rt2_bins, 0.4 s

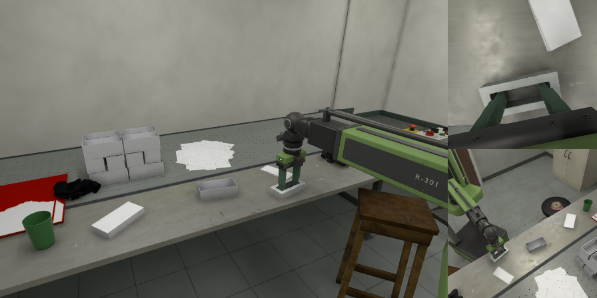R 618 -215 21, 0 0 -100, -25 -97 0, 63. Camera 228 643 560, 59 -71 -39, -77 -64 0

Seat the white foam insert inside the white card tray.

0 128 128 128 128 128 127 108
